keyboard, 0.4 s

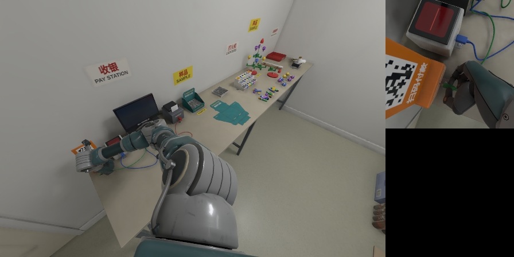R -509 692 320, -66 75 -6, 60 58 55, 1, tips 18 35 106, 19 56 108, 7 45 63, -10 43 56, -22 41 51. Base. Head -83 48. Camera 1544, 0 74 67, 100 0 0

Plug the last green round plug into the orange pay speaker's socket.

> a5 r1 w6 x1 thumb 0 -2 1 index 0 2 1
